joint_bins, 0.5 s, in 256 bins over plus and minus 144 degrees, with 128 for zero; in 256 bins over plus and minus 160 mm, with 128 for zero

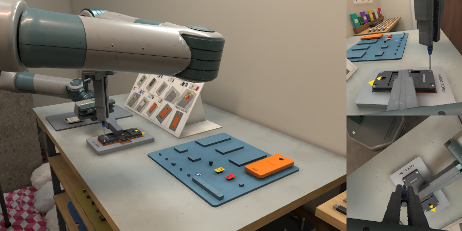R joints 79 49 -76 134 -92 99 153, 442 -219 111, 0 -1 -100, 94 35 0, 12. L joints 61 16 -85 88 125 -37 109, 505 -216 40, -27 -90 -33, -96 29 0, 0. Torso joints 709. Base. Camera -183 -810 402, 82 47 -33, 50 -87 0

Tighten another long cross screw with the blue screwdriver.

129 128 127 128 128 127 74 0 128 128 128 128 128 128 128 0 128 128 128 128
